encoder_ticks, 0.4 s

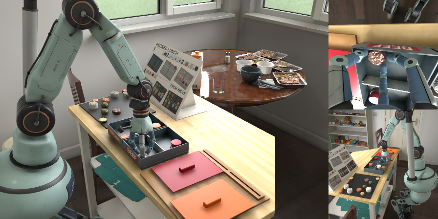R joints -10 13 131 -25 30 -51, 320 15 34, -2 -19 -98, 13 97 -19, 41, tips 0 -48 147, 16 10 147, -16 10 147. Torso joints 205. Base. Camera 196 -1033 752, 18 88 -45, 98 -20 0
1934,2200,3540,1769,2394,1470,41,0,-48,147,16,10,147,-16,10,147,205,0,0,2048

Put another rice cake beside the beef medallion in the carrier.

1929,2148,3533,1804,2450,1433,41,0,-48,147,16,11,147,-16,10,147,205,0,0,2048
